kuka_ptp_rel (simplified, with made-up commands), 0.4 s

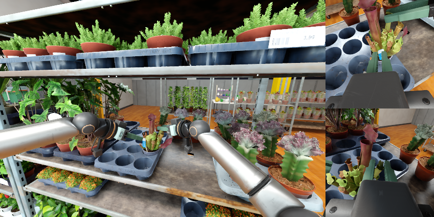R joints 84 -6 -53 50 63 -39 -4, 674 168 1278, 62 73 -28, 77 -64 1, 19. L joints 132 62 -120 104 92 -38 21, 583 248 1257, 77 -35 -53, -41 -91 0, 8. Torso joints 429. Camera 130 23 1502, 94 24 -22, 25 -97 0

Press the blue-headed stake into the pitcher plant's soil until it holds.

R: GRIP(18.0)
L: PTP_REL {A1 -3.88, A2 5.12, A3 0.17, A4 3.75, A5 -9.33, A6 12.94, A7 2.84}
L: GRIP(4.6)
